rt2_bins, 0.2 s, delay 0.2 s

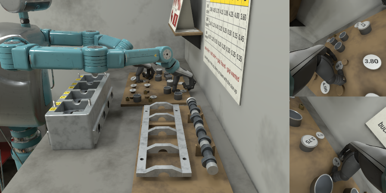R 771 -242 9, 3 0 -100, 99 10 3, 23, tips 17 21 106, 17 73 107, 6 43 74. L 641 -31 8, 3 1 -100, -90 -44 -3, 23, tips 16 -21 106, 17 -74 108, 6 -43 74. Base. Camera 364 -1242 430, 20 90 -38, 97 -23 -4

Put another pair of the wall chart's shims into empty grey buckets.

0 128 128 130 128 128 128 211 128 132 129 128 124 129 128 128 128 128 128 130 128 128 128 213 129 124 128 129 132 128 128 128 128 128 128 128
